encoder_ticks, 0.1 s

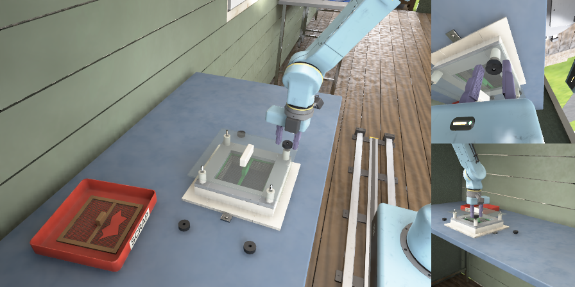R joints 52 27 35 128 -39 39 -86, 410 -157 99, -1 0 -100, -99 16 1, 35. Torso joints 488. Base. Camera 337 546 585, 31 -75 -58, -92 -38 0
2643,2358,2446,3502,1607,2490,1067,35,488,0,0,2048

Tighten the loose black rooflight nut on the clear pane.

2696,2378,2506,3496,1549,2510,834,0,488,0,0,2048
